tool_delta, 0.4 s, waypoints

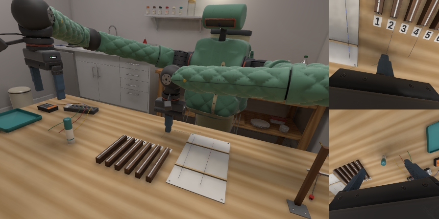R -342 181 512, 0 100 0, -86 0 51, 110. L 38 345 610, 1 100 -1, -93 1 37, 0. Camera 382, 3 39 92, 100 -7 0

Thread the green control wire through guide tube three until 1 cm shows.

R500500500500500500500 L511533509500500500500
